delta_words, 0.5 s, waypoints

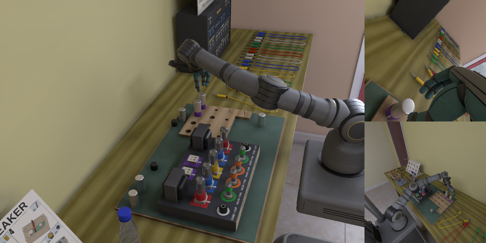R 40 657 1225, 1 100 0, 49 0 87, 35, tips 13 16 105, 18 63 106, 3 63 106. Base. Camera 781, -3 55 83, 100 5 0

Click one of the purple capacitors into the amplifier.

R down 18 away 5 cw 1 tipleft 1 open 1t500500500i500501500m500501500 B500500500
